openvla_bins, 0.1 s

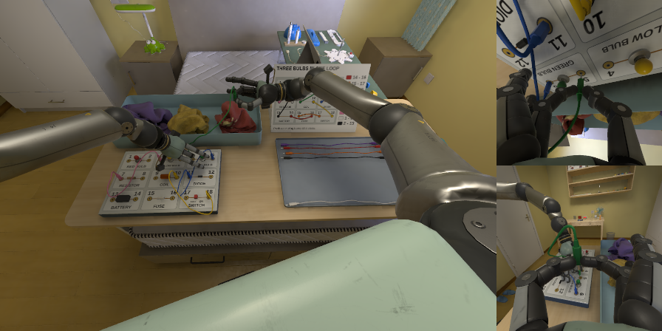R -48 -226 652, -97 20 -16, -25 -78 57, 5, tips 0 -13 129, 23 82 143, 0 9 130, -23 83 143. L -240 -47 777, 28 20 94, -86 -39 33, 4, tips 0 13 144, 23 -78 145, 0 -9 146, -23 -78 145. Base. Head -19 54. Camera 686, 0 -58 -81

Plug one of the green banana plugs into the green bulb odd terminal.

128 128 128 128 128 128 0 128 128 128 128 128 128 128 128 128 128 128 128 128 128 129 128 128 128 0 128 128 128 128 128 128 128 128 128 128 128 128 128 128 128 128 128
